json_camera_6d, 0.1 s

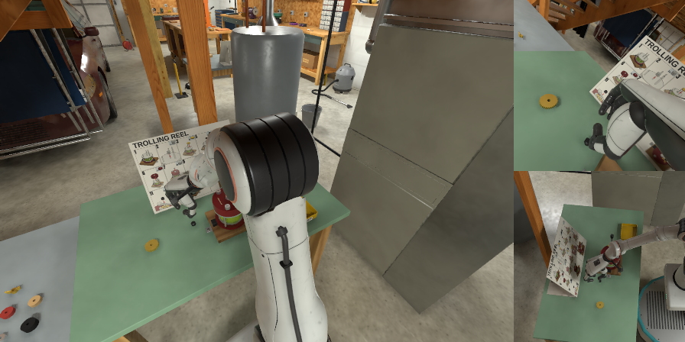R -281 153 840, -8 79 60, -79 -42 45, 11, tips 24 44 154, 25 90 157, 9 62 105, -14 58 93, -31 56 84. Base. Camera 722, 0 -77 -63
{"arm": {"position": [-0.281, 0.153, 0.840], "rotation": [-0.605, 0.444, -0.661, -0.793, -0.416, 0.446], "gripper": 0.011, "thumb": [0.024, 0.044, 0.154], "index": [0.025, 0.090, 0.157], "middle": [0.009, 0.062, 0.105], "ring": [-0.014, 0.058, 0.093], "little": [-0.031, 0.056, 0.084]}, "base": [0.000, 0.000, 0.000]}

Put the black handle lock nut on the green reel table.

{"arm": {"position": [-0.278, 0.152, 0.837], "rotation": [-0.751, 0.357, -0.555, -0.655, -0.508, 0.559], "gripper": 0.011, "thumb": [0.024, 0.044, 0.154], "index": [0.025, 0.090, 0.157], "middle": [0.009, 0.062, 0.106], "ring": [-0.014, 0.057, 0.094], "little": [-0.031, 0.056, 0.084]}, "base": [0.000, 0.000, 0.000]}
